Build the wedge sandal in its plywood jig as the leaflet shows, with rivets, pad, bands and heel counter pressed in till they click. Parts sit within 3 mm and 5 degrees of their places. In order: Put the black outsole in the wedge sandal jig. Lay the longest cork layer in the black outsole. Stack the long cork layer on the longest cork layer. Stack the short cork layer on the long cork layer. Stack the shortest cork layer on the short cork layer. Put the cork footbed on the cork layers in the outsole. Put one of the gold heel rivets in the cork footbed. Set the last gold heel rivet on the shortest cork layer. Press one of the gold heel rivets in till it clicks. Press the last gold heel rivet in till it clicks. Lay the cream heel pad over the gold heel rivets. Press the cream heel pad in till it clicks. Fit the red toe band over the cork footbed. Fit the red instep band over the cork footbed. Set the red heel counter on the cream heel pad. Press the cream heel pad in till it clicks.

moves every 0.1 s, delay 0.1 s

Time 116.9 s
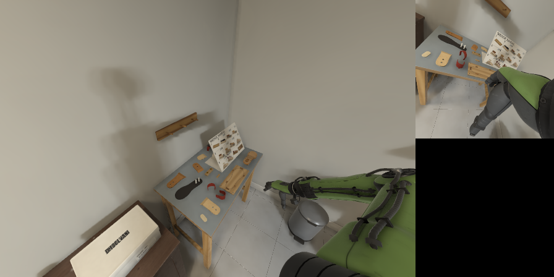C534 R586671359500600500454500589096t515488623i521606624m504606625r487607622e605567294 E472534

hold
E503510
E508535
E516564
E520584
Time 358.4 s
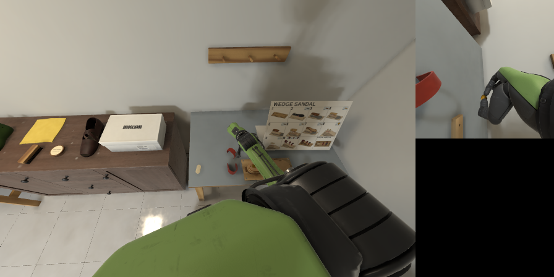C558 R541670365540578549430491571003t518533607i519558608m507543565r490542558e570628261 E478558

R535498479495512511500
R532499479495511511500
R529499480495510511500
R525499480495510511500
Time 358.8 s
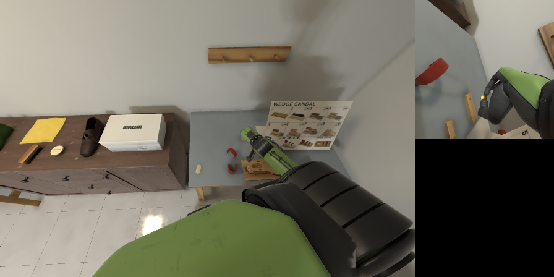C558 R556670355533587537444486582003t518533607i519558608m507543565r490542558e590615257 E478558

R522499480494509511500
R519500479493509511500
R517501479493510512500
R513501479492510512500
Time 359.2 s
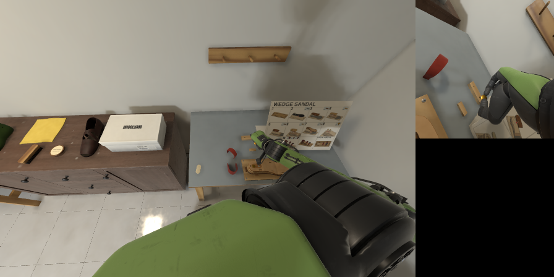C558 R564670347524593527457485589003t518533607i519558608m507543565r490542558e604599258 E478558

R511501478491510512500
R508501477490511513500
R505501476489511513500
R502501475489512513500
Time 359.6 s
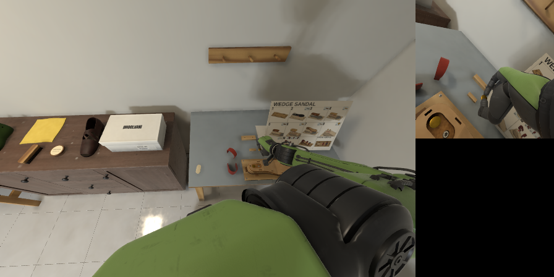C558 R568671336507599510476492597003t518533607i519558608m507543565r490542558e612584262 E478558

R500502474488512513500
R498504473487512513500
R497505472487512513500
R500509478491509511500
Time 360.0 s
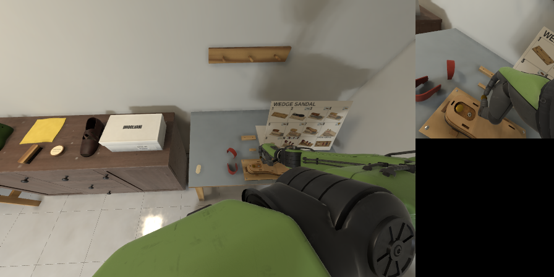C558 R567672324488599493493507600003t518533607i519558608m507543565r490542558e615572268 E478558

R503512485497505508500
R503509491499502505500
hold
hold
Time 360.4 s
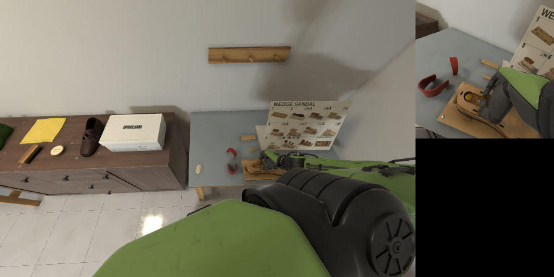C558 R567676318476596488499512599003t518533607i519558608m507543565r490542558e615573265 E478558

hold
hold
hold
hold
